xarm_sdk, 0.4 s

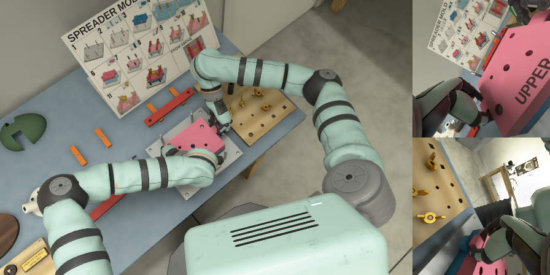R 394 -169 52, -3 34 -94, -99 -11 -1, 13, tips 13 23 104, 12 58 105, 6 38 53. L 374 -1 54, -2 27 -96, -99 -10 -1, 14, tips 13 -20 105, 13 -56 106, 6 -38 52. Base. Camera 107 45 959, 29 -18 -94, -55 -84 0
right.set_servo_cartesian([393.9, -169.4, 52.2, -179.3, 20.0, -83.4])
right.set_gripper_position(135)
right.move_thumb(13.0, 22.5, 104.5)
right.move_index(12.4, 58.0, 104.9)
right.move_middle(5.6, 37.9, 52.5)
left.set_servo_cartesian([374.4, -0.6, 53.6, -179.3, 15.5, -83.9])
left.set_gripper_position(146)
left.move_thumb(12.8, -20.3, 104.8)
left.move_index(12.8, -55.6, 106.2)
left.move_middle(5.6, -37.9, 52.2)
base.move(0.0, 0.0, 0.0)

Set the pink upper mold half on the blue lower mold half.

right.set_servo_cartesian([395.7, -170.8, 66.4, -179.1, 19.6, -84.6])
right.set_gripper_position(266)
right.move_thumb(12.6, 13.3, 104.5)
right.move_index(12.4, 65.0, 104.9)
right.move_middle(5.6, 36.9, 57.5)
left.set_servo_cartesian([374.8, 0.0, 69.0, -179.3, 15.5, -84.4])
left.set_gripper_position(298)
left.move_thumb(12.8, -11.1, 104.8)
left.move_index(12.8, -67.0, 105.3)
left.move_middle(5.6, -37.2, 58.2)
base.move(-0.1, 0.0, 0.0)
